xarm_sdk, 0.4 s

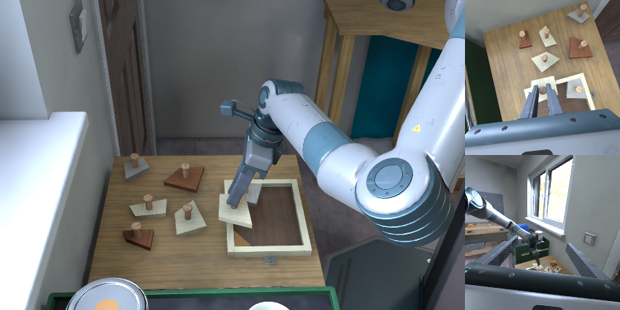R 421 -50 514, 15 99 -7, 98 -15 -8, 128. L 472 372 113, 30 7 -95, 23 -97 0, 20. Camera 246 1128 858, 23 -74 -63, -95 -31 3
right.set_servo_cartesian([421.1, -50.1, 513.7, -132.2, -83.9, 33.4])
right.set_gripper_position(850)
left.set_servo_cartesian([471.5, 372.3, 113.5, -179.9, -18.2, 13.0])
left.set_gripper_position(132)

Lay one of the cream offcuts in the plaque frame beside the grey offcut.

right.set_servo_cartesian([421.3, -50.1, 513.7, -132.6, -84.0, 33.8])
left.set_servo_cartesian([439.0, 303.6, 113.5, -180.1, -18.0, -30.8])
left.set_gripper_position(0)
